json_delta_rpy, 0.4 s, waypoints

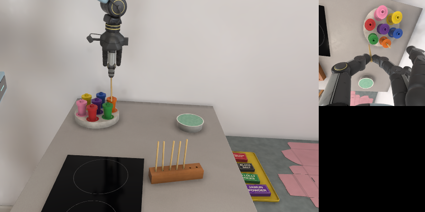R 600 195 271, -2 7 -100, 14 99 7, 1, tips 0 -15 175, 30 95 176, 0 9 178, -30 103 174. Camera 452 -1009 687, 27 86 -43, 96 -27 7

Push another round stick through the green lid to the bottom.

{"arm": {"position": {"x": -12.2, "y": 22.4, "z": -8.4}, "rotation": {"roll": 0.3, "pitch": 0.1, "yaw": 0.1}, "thumb": {"thumb_x": 0.0, "thumb_y": 7.3, "thumb_z": -2.7}, "index": {"index_x": 0.0, "index_y": 0.1, "index_z": -0.1}, "middle": {"middle_x": 0.0, "middle_y": -11.9, "middle_z": -5.0}, "ring": {"ring_x": 0.0, "ring_y": 5.4, "ring_z": -3.7}}}
